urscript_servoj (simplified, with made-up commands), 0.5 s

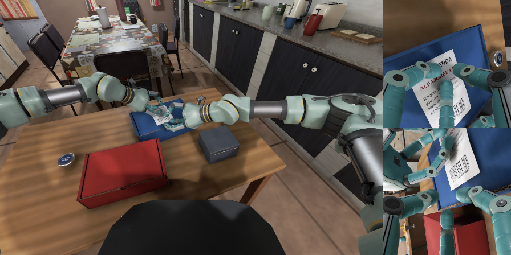R joints 87 28 -101 101 -108 17 27, 552 87 111, 29 85 -44, -48 -27 -83, 25, tips 0 -20 147, 20 10 146, -17 10 147. L joints 91 44 -100 91 -100 42 -11, 652 147 94, 48 -52 -70, 48 -52 71, 17, tips 0 17 146, 14 -8 146, -14 -9 146. Torso joints 259. Base. Head 0 45. Camera 107 0 517, 70 0 -71, 0 -100 0
right: servoj([1.5138, 0.4971, -1.7687, 1.7667, -1.8922, 0.2906, 0.4661])
right: rq_move(209)
right: set_thumb([0.000, -0.020, 0.147])
right: set_index([0.020, 0.010, 0.146])
right: set_middle([-0.017, 0.010, 0.147])
left: servoj([1.5913, 0.7663, -1.7391, 1.5851, -1.7460, 0.7253, -0.1938])
left: rq_move(224)
left: set_thumb([0.000, 0.017, 0.146])
left: set_index([0.014, -0.008, 0.146])
left: set_middle([-0.014, -0.009, 0.146])
set_torso([0.259])
set_base([0.000, 0.000, 0.0000])
set_head([0.0006, 0.7850])

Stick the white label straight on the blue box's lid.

right: servoj([1.8187, 0.5441, -1.8216, 1.6873, -1.4402, 0.8056, 0.0739])
right: rq_move(191)
right: set_thumb([0.000, -0.027, 0.146])
right: set_index([0.023, 0.013, 0.146])
right: set_middle([-0.022, 0.012, 0.146])
left: servoj([1.5992, 0.7889, -1.7635, 1.7131, -1.8888, 0.7183, -0.0099])
left: rq_move(209)
left: set_index([0.018, -0.015, 0.148])
left: set_middle([-0.017, -0.014, 0.148])
set_base([0.000, 0.000, 0.0002])
